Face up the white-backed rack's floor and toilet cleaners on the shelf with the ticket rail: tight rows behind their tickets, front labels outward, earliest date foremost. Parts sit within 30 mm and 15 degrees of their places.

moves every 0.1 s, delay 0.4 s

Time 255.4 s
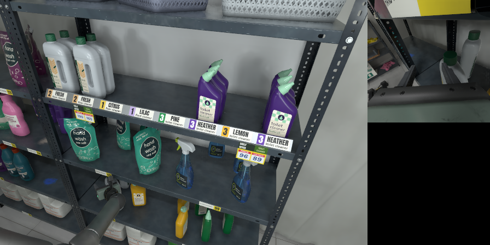C534 R393753468441533574580514558062e408704343

R478511500491505500500
R487507500495503500500
R494503500
hold
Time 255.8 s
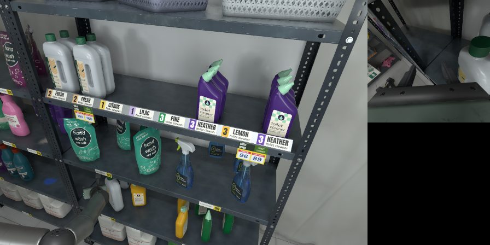C534 R378760467448550569585525546062e409688346

hold
B500499500
B500496500
B500489500
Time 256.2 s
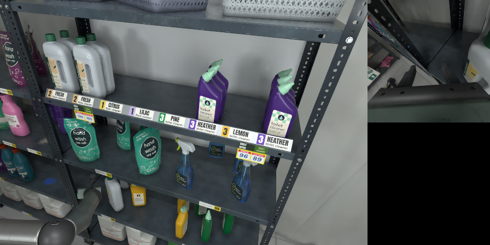C534 R373762467451555568587528540062e409681351

B500481500
B500474500
B500467500
B500460500
B500454500
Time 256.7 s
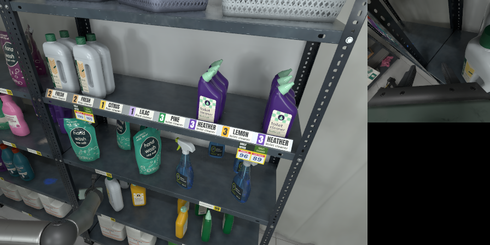C534 R376762466451555568587528540062e411681350

B500449500
B500444500
B500440501
B500437501
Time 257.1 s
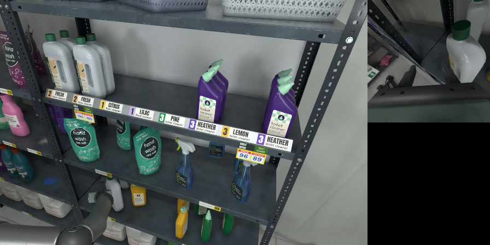C534 R391762460451555568587528540062e424681345

B500434500
B500432500
B499431500
B499431500
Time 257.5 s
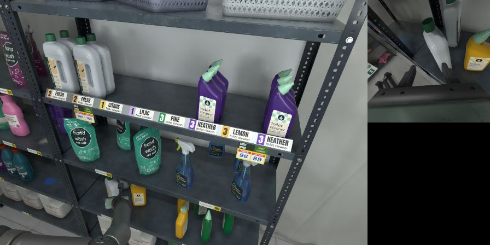C534 R416762452451555568587528541062e448681337

B500431500
B500433500
B500435500
B500438500
